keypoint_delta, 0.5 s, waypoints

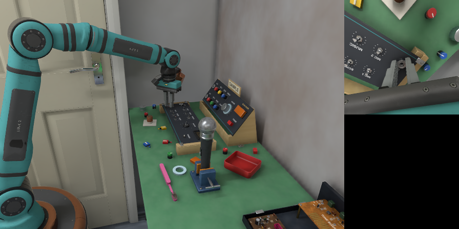R -20 516 1176, 0 100 0, -85 0 53, 18. Camera 571, 0 44 90, 100 1 0

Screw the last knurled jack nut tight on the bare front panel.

R500501500465499502538499502
